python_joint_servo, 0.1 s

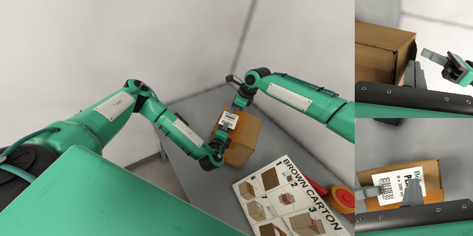R joints 83 13 -95 67 93 -71 -34, 692 17 253, 1 21 -98, 100 -4 0, 0. L joints 69 18 -117 106 -21 -93 -155, 602 17 231, 99 -5 -14, 14 0 99, 0. Torso joints 771. Base. Head 26 50. Camera 127 36 797, 57 28 -77, 44 -90 0
right.servo_j([1.442, 0.220, -1.660, 1.178, 1.616, -1.236, -0.586])
right.gripper.move(0.000)
left.servo_j([1.206, 0.316, -2.040, 1.844, -0.364, -1.614, -2.700])
left.gripper.move(0.000)
torso.move(0.771)
base.move(0.000, 0.000, 0.000)
head.move(0.453, 0.874)

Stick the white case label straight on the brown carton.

right.servo_j([1.409, 0.215, -1.665, 1.161, 1.593, -1.207, -0.598])
left.servo_j([1.206, 0.316, -2.041, 1.843, -0.364, -1.614, -2.700])
base.move(0.000, 0.000, 0.001)
